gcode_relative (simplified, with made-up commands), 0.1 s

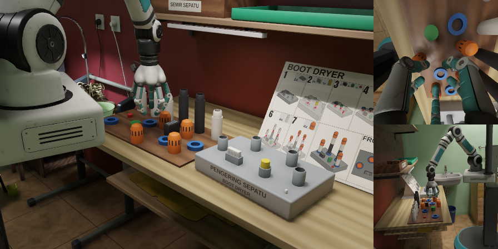R 441 311 877, 0 0 -100, 70 -72 0, 53, tips 0 -34 147, 33 -11 147, 20 27 146, -21 28 147, -32 -11 147. Base. Camera -1 -692 1254, 47 80 -37, 87 -50 1

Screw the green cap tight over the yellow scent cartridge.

G91 G1 X-5.2 Y20.3 Z-8.4 A0.0 B0.0 C0.9 S52.9
